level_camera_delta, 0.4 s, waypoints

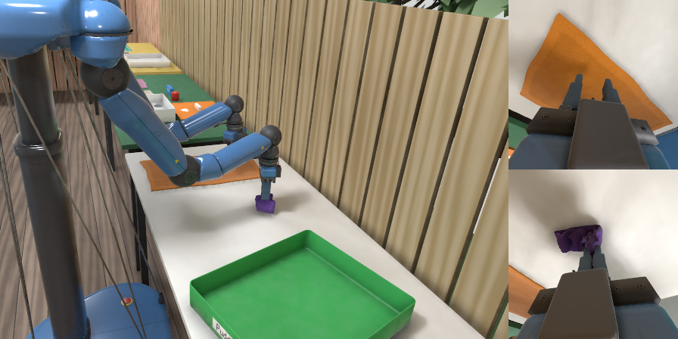R 86 707 1281, 0 100 0, 7 0 -100, 7. L -30 685 1551, 7 100 2, -60 6 -80, 40. Base. Camera 1557, 3 43 90, 100 -7 0

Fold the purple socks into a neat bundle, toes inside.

R495510545500491501498 L500500499 B500500500
